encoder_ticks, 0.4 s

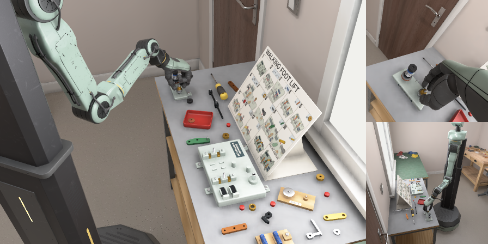R joints 7 8 95 -21 -69 34, 622 -119 60, 2 -2 -100, 78 -63 3, 22, tips 20 36 149, 31 77 150, 8 76 150, -13 49 76. Torso joints 735. Base. Camera -578 -664 965, 70 31 -65, 37 -93 -5
2128,2135,3123,1814,1260,2431,22,20,36,149,31,77,150,8,76,150,-13,49,76,735,0,0,2048

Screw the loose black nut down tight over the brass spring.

2185,2121,3199,1889,1236,2297,31,20,31,149,31,81,150,8,81,150,-13,48,79,735,0,0,2048
